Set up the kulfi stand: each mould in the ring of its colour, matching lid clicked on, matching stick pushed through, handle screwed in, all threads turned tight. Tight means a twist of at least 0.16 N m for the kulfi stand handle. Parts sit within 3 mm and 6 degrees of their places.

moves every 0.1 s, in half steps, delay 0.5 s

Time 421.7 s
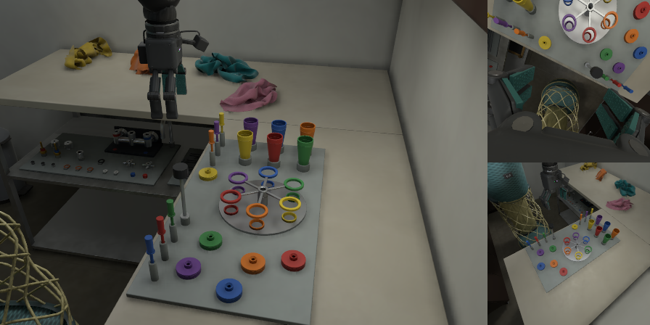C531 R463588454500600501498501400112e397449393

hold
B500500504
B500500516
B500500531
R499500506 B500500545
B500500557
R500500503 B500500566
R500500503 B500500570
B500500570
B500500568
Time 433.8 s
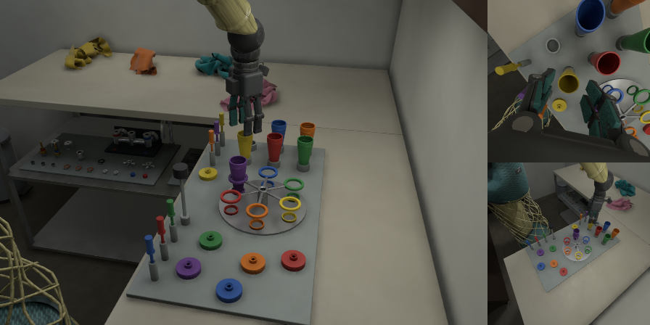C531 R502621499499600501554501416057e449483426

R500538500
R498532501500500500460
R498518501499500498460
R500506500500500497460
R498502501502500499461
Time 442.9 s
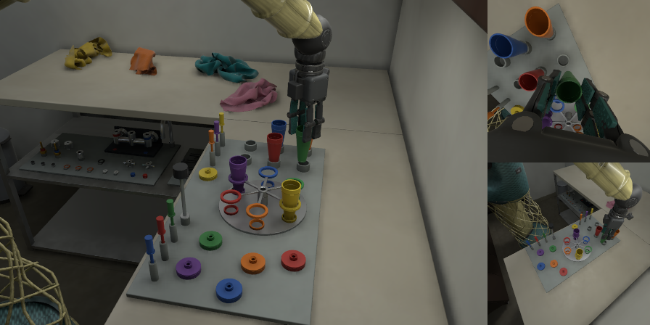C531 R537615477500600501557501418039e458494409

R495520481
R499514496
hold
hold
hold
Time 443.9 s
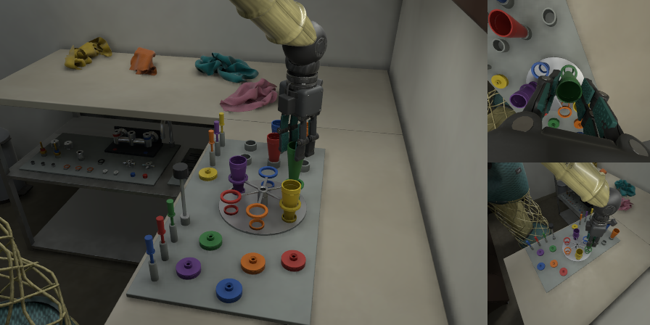C531 R531614455500600500560500420039e454487392

R500528500
R500544500
R500550500
R498542501
R498528501
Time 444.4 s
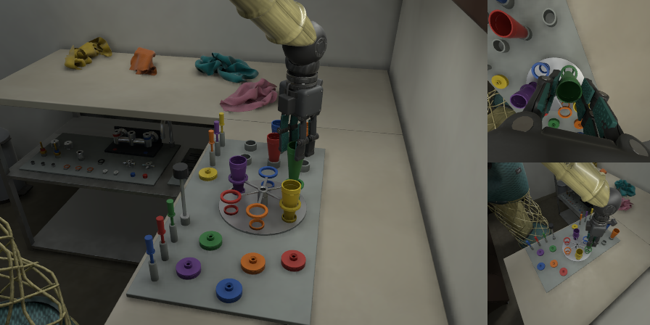C531 R531615456500600500560500420039e455487393

R498514501
R498510501500500500518
hold
hold
hold
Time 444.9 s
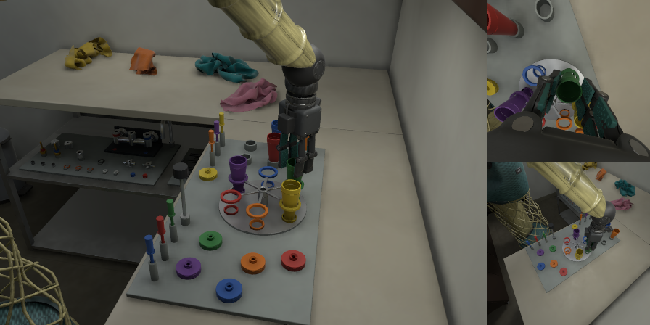C531 R531627456500600500560500420039e458493396

hold
hold
hold
R500480500e496492488
R498460504
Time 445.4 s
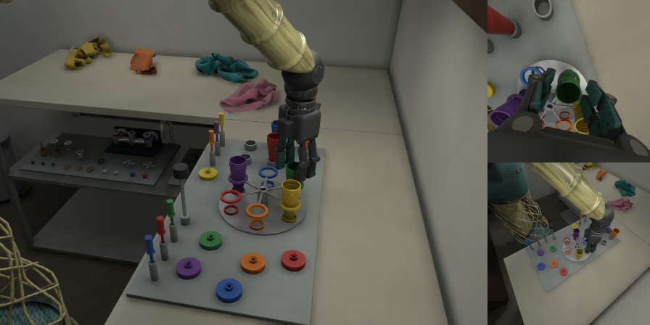C531 R531628456500600500560500420057e458494396

R493456526
R486466557
R483478585
R478486599e497498564
R475492604e498504568
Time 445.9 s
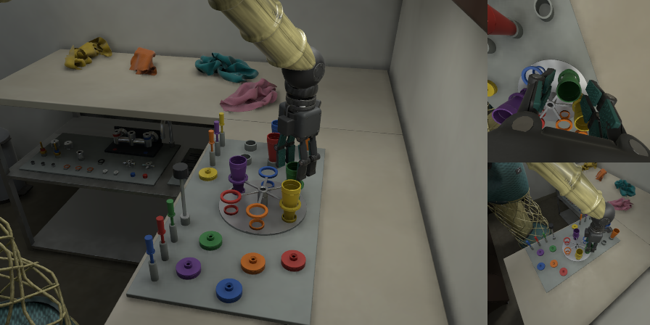C531 R530622457500600500560501420057e458492395

R477494600e496504569
R479500593e497508564
R482508578e499512554
R490516549
R496520521
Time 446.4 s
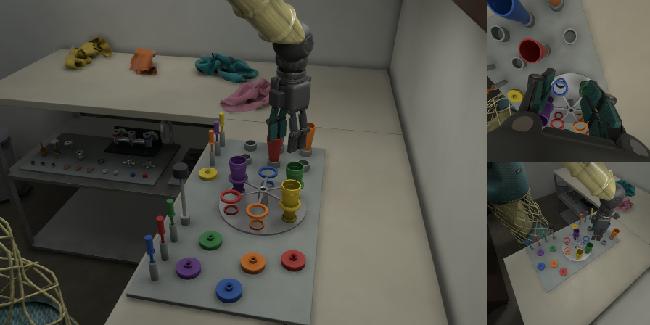C531 R525618481499600500560500420057e456490409

R498514504
hold
hold
hold
hold
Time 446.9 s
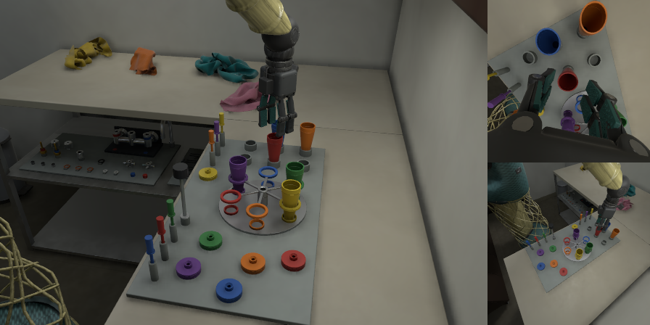C531 R521621495499600500560500420057e456493422

R499518498
R499534498
R500538497
R502528499502500499460
R500518500502500499460
